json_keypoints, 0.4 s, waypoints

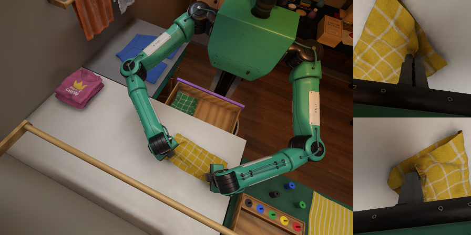R 616 -119 809, -26 13 -96, -87 39 29, 0. L 632 104 807, -28 -13 -95, 87 39 -31, 2. Base. Camera 896 -35 1664, -48 -14 -87, -42 90 9
{"right": {"points": [647.2, -134.4, 923.8, 624.4, -123.1, 806.1, 606.9, -115.3, 812.0]}, "left": {"points": [665.3, 120.1, 921.2, 641.8, 108.7, 803.5, 622.5, 100.1, 810.3]}, "base": [0.0, 0.0, 0.000]}

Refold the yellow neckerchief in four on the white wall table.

{"right": {"points": [651.6, -134.5, 920.8, 629.0, -123.4, 803.1, 611.5, -115.6, 808.9]}, "left": {"points": [669.0, 119.4, 918.2, 644.9, 107.6, 800.8, 627.5, 99.8, 806.8]}, "base": [0.7, -0.1, 0.001]}
